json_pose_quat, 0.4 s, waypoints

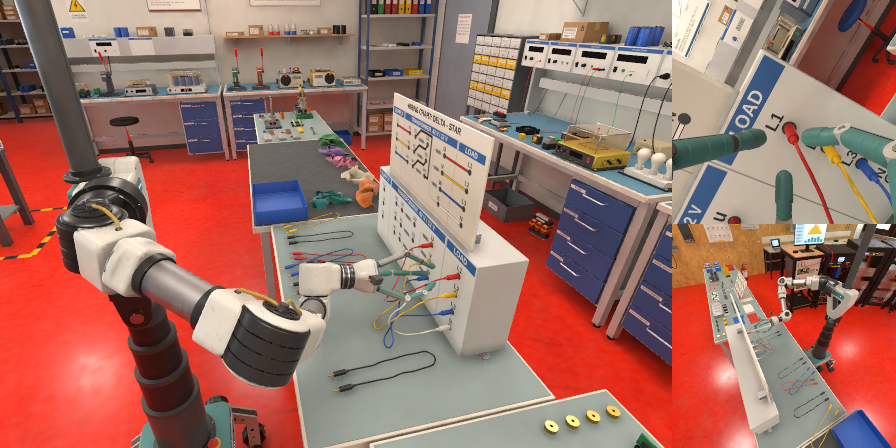R 717 -192 1047, 99 -6 -14, -14 2 -99, 35, tips 0 -24 199, 21 12 200, -21 12 199. Base. Camera 284 -882 1619, 24 85 -48, 96 -27 -1
{"arm": {"position": [0.717, -0.192, 1.047], "rotation": [0.454, -0.515, 0.553, -0.473], "gripper": 0.035, "thumb": [0.000, -0.024, 0.199], "index": [0.021, 0.012, 0.200], "middle": [-0.021, 0.012, 0.199]}, "base": [0.000, 0.000, 0.000]}

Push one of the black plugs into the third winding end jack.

{"arm": {"position": [0.653, -0.159, 1.050], "rotation": [0.317, -0.509, 0.757, -0.260]}}
